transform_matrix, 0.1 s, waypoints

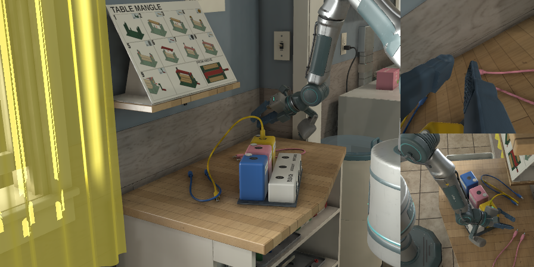R 654 -227 149, 87 -5 -50, -39 -70 -60, 21. Base. Camera -259 1395 596, 57 -78 -25, -82 -58 -4
matrix: 0.316 -0.390 0.865 0.654 -0.716 -0.696 -0.053 -0.227 0.623 -0.603 -0.499 0.149; gripper: 0.021
base: 0.000 0.000 0.000

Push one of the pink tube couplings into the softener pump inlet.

matrix: 0.189 -0.739 0.647 0.683 -0.904 -0.389 -0.180 -0.232 0.384 -0.550 -0.741 0.140
